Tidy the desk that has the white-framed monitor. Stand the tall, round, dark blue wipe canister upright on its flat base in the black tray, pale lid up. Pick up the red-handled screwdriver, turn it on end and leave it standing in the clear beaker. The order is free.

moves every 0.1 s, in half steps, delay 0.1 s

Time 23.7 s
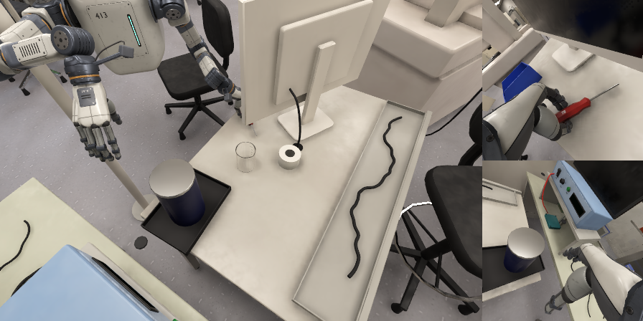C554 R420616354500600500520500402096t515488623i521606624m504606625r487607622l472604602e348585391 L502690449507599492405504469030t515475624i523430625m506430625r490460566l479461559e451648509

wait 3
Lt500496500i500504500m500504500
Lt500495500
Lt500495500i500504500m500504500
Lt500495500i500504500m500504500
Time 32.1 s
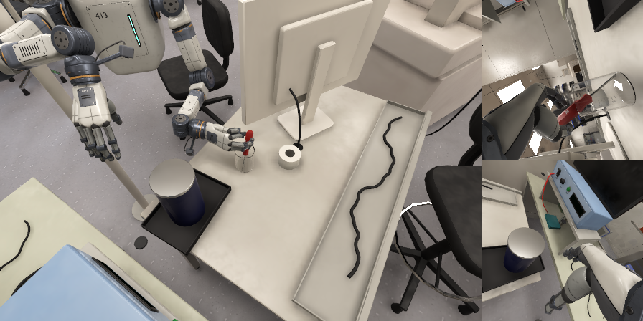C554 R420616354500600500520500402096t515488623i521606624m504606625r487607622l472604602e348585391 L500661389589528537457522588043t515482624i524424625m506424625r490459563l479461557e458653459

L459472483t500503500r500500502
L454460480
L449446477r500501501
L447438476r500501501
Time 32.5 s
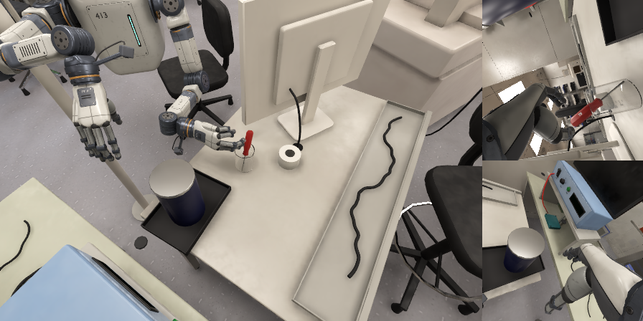C554 R420616354500600500520500402096t515488623i521606624m504606625r487607622l472604602e349585391 L491654385589528537457521588052t515487624i524420625m506420625r490459565l479461559e454652454

L452438479
L462446482e485484463
L471460485
L482476492
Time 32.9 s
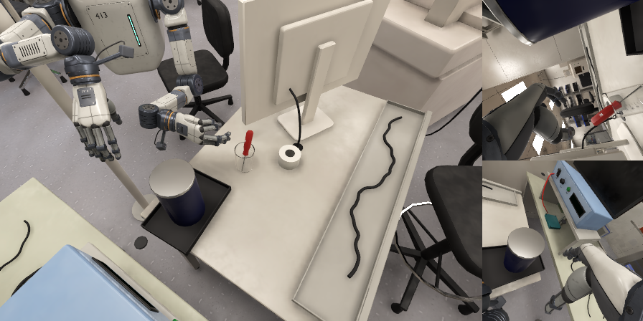C554 R420616354500600500520500402096t515488623i521606624m504606625r487607622l472604602e349584391 L481641381588528537457521588052t515487624i524420625m506420625r490460566l479461559e449649446

hold
hold
hold
hold
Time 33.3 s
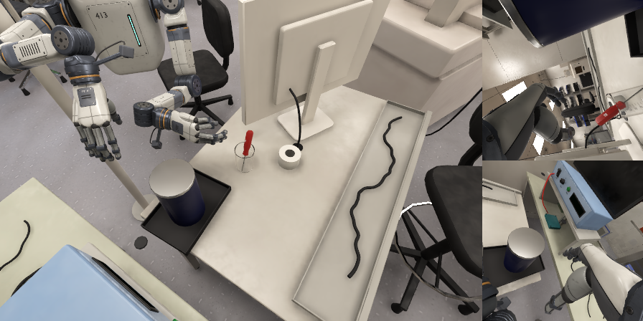C554 R420616354500600500520500402096t515488623i521606624m504606625r487607622l472604602e348585391 L480640380588528537457521588052t515487624i524420625m506420625r490460566l479461559e448648444

hold
hold
hold
hold
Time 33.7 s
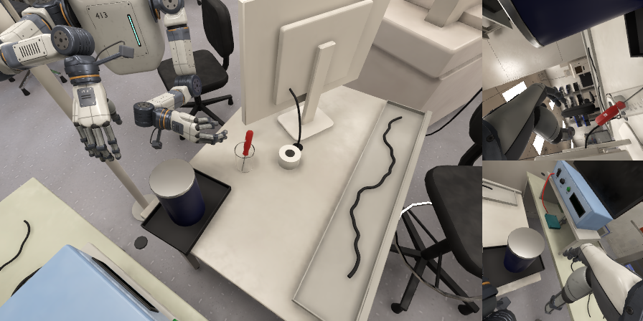C554 R420616354500600500520500402096t515488623i521606624m504606625r487607622l472604602e348585391 L480640380588528537457521588052t515487624i524420625m506420625r490460566l479461559e448648444

hold
hold
hold
hold
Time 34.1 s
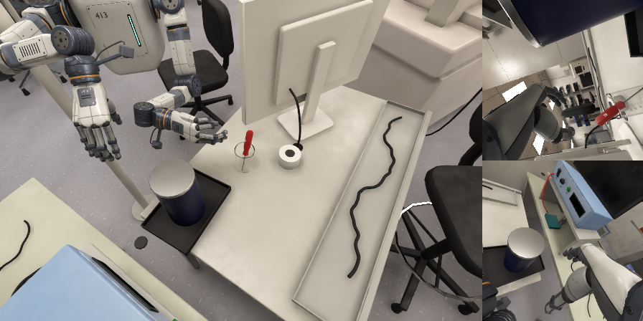C554 R420616354500600500520500402096t515488623i521606624m504606625r487607622l472604602e348585391 L480640380588528537457521588052t515487624i524420625m506420625r490460566l479461559e448648444

done
